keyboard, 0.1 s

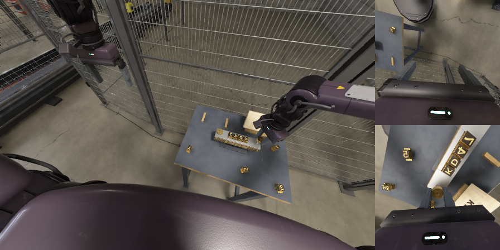R 338 515 274, 1 100 -1, -28 1 96, 27. L -270 285 394, 0 100 0, -98 0 19, 110. Base. Camera 622, 0 82 57, 100 0 0

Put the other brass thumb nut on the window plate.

R> f1 w1 x27
